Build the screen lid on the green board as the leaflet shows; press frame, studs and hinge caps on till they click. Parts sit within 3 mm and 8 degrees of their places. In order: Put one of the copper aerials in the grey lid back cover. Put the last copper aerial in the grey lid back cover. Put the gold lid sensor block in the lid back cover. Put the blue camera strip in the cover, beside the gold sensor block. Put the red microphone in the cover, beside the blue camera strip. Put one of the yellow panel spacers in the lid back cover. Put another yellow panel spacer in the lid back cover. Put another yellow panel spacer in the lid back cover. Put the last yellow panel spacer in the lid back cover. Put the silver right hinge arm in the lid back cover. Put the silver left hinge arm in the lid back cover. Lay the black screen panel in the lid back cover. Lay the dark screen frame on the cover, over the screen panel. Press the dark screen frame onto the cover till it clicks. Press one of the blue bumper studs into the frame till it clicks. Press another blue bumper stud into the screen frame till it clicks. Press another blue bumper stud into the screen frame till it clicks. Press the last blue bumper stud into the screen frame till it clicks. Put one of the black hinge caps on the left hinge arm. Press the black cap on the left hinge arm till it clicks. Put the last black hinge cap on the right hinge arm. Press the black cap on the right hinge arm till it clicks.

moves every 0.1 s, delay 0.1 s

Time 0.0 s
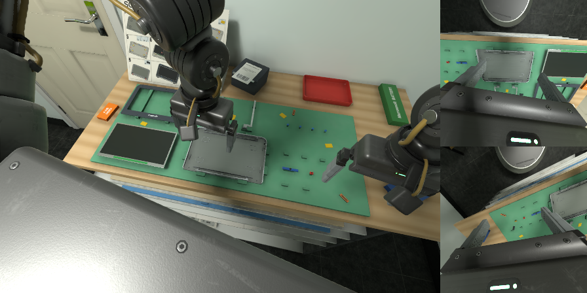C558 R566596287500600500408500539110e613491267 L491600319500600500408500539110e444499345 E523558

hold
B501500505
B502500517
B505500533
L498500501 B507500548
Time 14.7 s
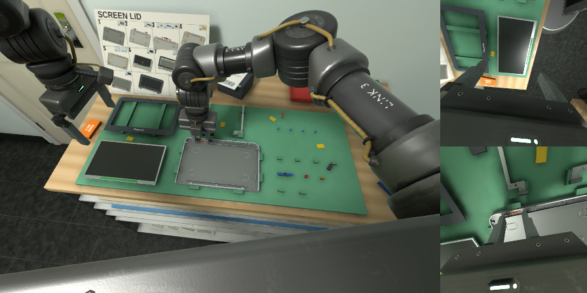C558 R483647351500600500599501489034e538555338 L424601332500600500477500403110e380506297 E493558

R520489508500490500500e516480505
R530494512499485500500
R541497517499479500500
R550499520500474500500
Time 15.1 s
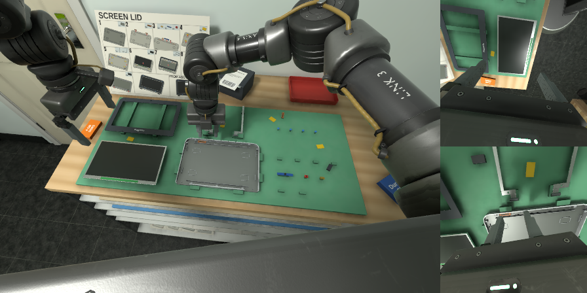C558 R491643355500600500600500503042e545548340 L424601332500600500477500403110e380507297 E493558

R556500523500472500500
R558500523500471500500
R559499524500470500500
R559500524500470500500
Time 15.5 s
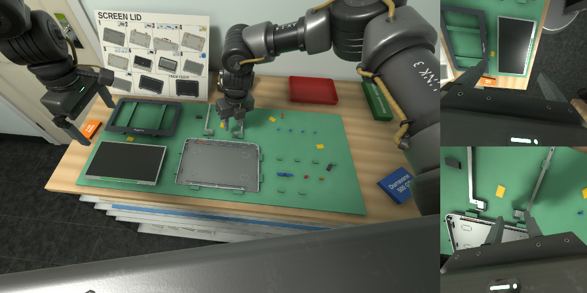C558 R514643364500600500591500542042e562543341 L424601332500600500477500403110e380507297 E493558

R558500524500470500500
R557500524500470500500e536498495
R557500523500470500500e536504494
R554501522500472500500e532507494
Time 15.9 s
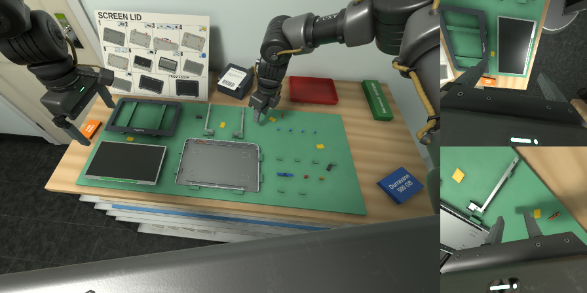C558 R539643374499600500564501577042e578540340 L424601332500600500477500403110e380507297 E493558

R545507519501477500500e523512495 L500499500
R536514515500481499500e513516498
R524514509500487499500e508516499
R514509506501492500500e506509499
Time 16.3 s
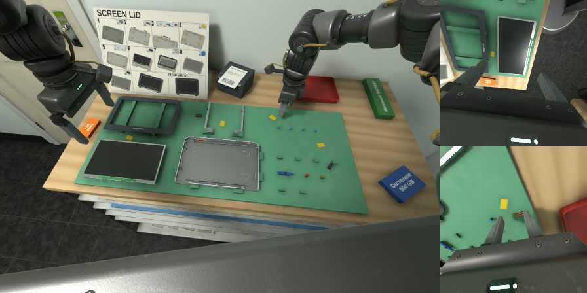C558 R558644382500600499534501594042e588544338 L424599332500600500477500403110e379506296 E493558

R506506502e502506500 Le500500501
hold
hold
hold
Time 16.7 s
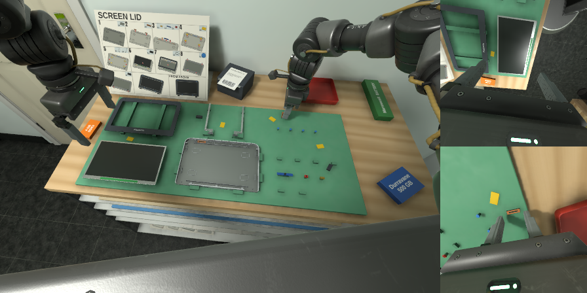C558 R562649383500600500527500596042e590548337 L424601332500600500477500403110e380507297 E493558

hold
hold
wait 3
R500507500
R500513500
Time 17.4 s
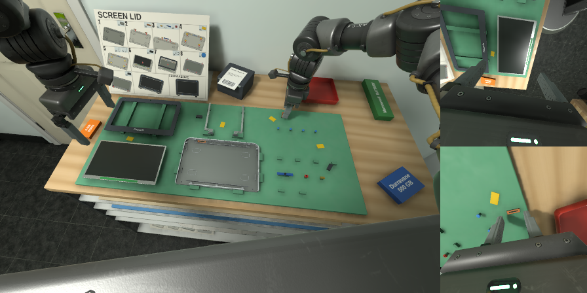C558 R562648383500600500527500596042e590548337 L424601332500600500477500403110e380507297 E493558

R500512500
R499507500
hold
hold
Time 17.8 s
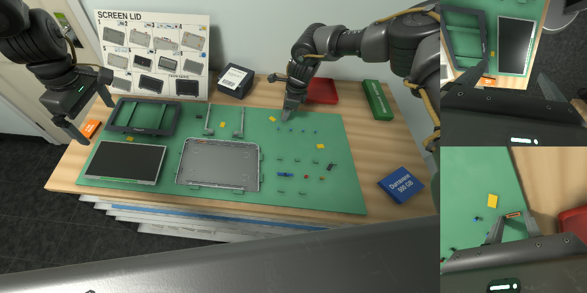C558 R562653383500600500527500596042e589551337 L424601332500600500477500403110e380506296 E493558

R500499500500500500484
hold
hold
hold
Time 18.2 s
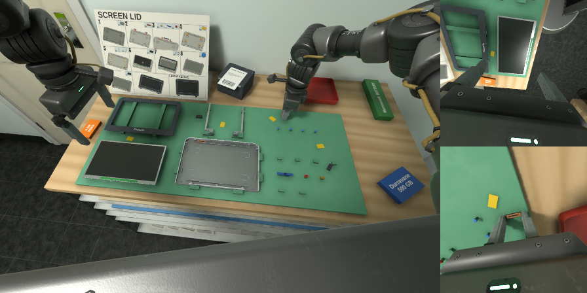C558 R562653383500600500527500596029e589551338 L424601332500600500477500403110e380507297 E493558

R500500500500500500495
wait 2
R500490500
R500480499
R497479497500503500500
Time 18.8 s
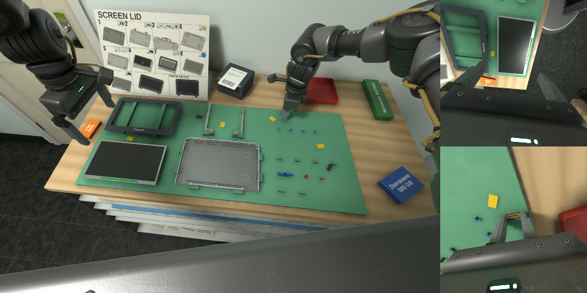C558 R562652383500600500527500596029e589550337 L424601332500600500477500403110e380507296 E493558

R494485494500506499500
R488488489499511499500
R481489484499518500500
R474494478500525500500
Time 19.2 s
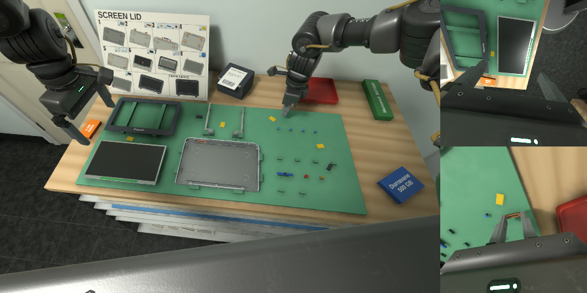C558 R559644381500600500535500593029e591545337 L424601332500600500477500403110e380507297 E493558

R469498473500530500500
R464500469500533500500
R462500467500535500500
R461500466500537500500
